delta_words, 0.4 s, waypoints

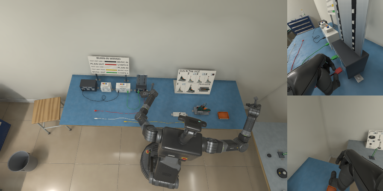R 1015 1289 661, -1 77 64, 100 1 1, 13, tips 18 27 106, 17 67 108, 6 44 74, -10 40 66, -22 39 60. L 89 1675 958, 4 94 35, 100 -1 -8, 4, tips 18 -33 107, 18 -59 108, 7 -45 63, -11 -43 56, -22 -42 51. Base. Camera 1710, 5 87 49, 100 -5 0

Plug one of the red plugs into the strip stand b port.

R away 1 close 1t500499500i500500500m499500500r500500499l501500499 L left 1 near 8 tipaway 0 close 4t501498498i501505498m500501500r500500500l501500500 B500500500
